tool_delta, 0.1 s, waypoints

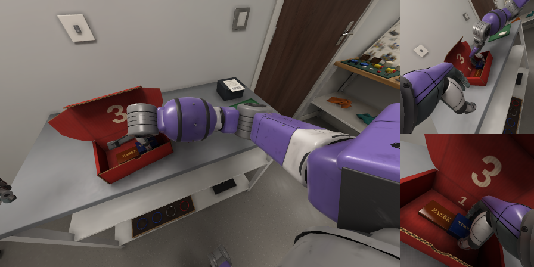R -207 407 316, -1 100 3, -55 -3 83, 51, tips 15 14 124, 21 79 125, 4 79 125, -12 79 122. L -373 267 51, 6 99 16, -29 17 -94, 40, tips 15 -19 125, 21 -75 125, 4 -74 125, -12 -75 121. Base. Head -33 48. Camera 442, 0 74 67, 100 0 0

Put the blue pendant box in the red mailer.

R500500499498500500514t500493500i500508500m500507500r500507500 L500500500500499501501t500500500i500500500m500500501r500500500 B500499500 E502500
